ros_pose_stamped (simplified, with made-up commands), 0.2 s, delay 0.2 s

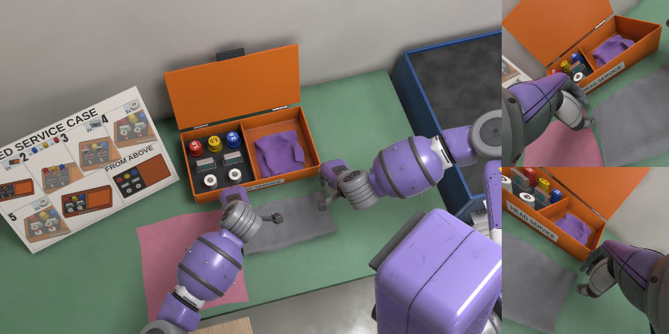R 467 -88 58, -7 1 -100, 99 -12 -7, 27, tips 15 26 124, 24 68 125, 6 68 125, -10 40 66. L 494 143 57, -7 1 -100, -99 13 7, 27, tips 15 -26 124, 21 -68 125, 4 -68 125, -13 -69 122. Base. Camera 69 255 1300, 39 -13 -91, -38 -93 -3
right_pose: {position: {x: 0.4668, y: -0.0885, z: 0.0577}, orientation: {x: -0.748, y: -0.663, z: 0.024, w: 0.027}}
right_gripper: {position: 0.0272}
right_thumb: {thumb_x: 0.0147, thumb_y: 0.0257, thumb_z: 0.1243}
right_index: {index_x: 0.0236, index_y: 0.0675, index_z: 0.1253}
right_middle: {middle_x: 0.0060, middle_y: 0.0681, middle_z: 0.1254}
right_ring: {ring_x: -0.0103, ring_y: 0.0399, ring_z: 0.0659}
left_pose: {position: {x: 0.4938, y: 0.1426, z: 0.0568}, orientation: {x: 0.659, y: -0.751, z: -0.026, w: 0.024}}
left_gripper: {position: 0.0270}
left_thumb: {thumb_x: 0.0153, thumb_y: -0.0258, thumb_z: 0.1245}
left_index: {index_x: 0.0208, index_y: -0.0675, index_z: 0.1251}
left_middle: {middle_x: 0.0037, middle_y: -0.0680, middle_z: 0.1249}
left_ring: {ring_x: -0.0128, ring_y: -0.0686, ring_z: 0.1217}
base: {forward: 0.0000, left: 0.0000, turn_left: 0.000}

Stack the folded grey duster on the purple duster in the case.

right_pose: {position: {x: 0.4564, y: -0.1034, z: 0.0644}, orientation: {x: -0.732, y: -0.681, z: 0.008, w: 0.008}}
right_gripper: {position: 0.0401}
right_thumb: {thumb_x: 0.0148, thumb_y: 0.0191, thumb_z: 0.1243}
right_index: {index_x: 0.0236, index_y: 0.0741, index_z: 0.1252}
right_middle: {middle_x: 0.0060, middle_y: 0.0747, middle_z: 0.1254}
right_ring: {ring_x: -0.0103, ring_y: 0.0399, ring_z: 0.0660}
left_pose: {position: {x: 0.4853, y: 0.1284, z: 0.0578}, orientation: {x: 0.560, y: -0.828, z: -0.019, w: 0.018}}
left_gripper: {position: 0.0692}
left_thumb: {thumb_x: 0.0153, thumb_y: -0.0030, thumb_z: 0.1245}
left_index: {index_x: 0.0209, index_y: -0.0903, index_z: 0.1252}
left_middle: {middle_x: 0.0036, middle_y: -0.0900, middle_z: 0.1250}
left_ring: {ring_x: -0.0128, ring_y: -0.0904, ring_z: 0.1218}
base: {forward: 0.0001, left: -0.0002, turn_left: 0.000}
